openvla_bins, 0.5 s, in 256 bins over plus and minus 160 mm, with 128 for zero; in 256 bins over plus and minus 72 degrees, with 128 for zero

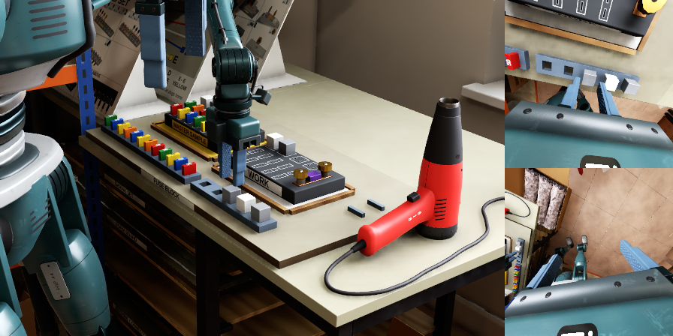R -78 -113 871, -1 92 40, -26 38 -89, 110. L -38 13 1554, -2 92 40, 58 34 -74, 33. Base. Camera 1491, 1 -92 -40

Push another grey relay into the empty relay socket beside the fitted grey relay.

128 128 128 128 128 128 255 128 147 136 128 128 128 76 128 128 128
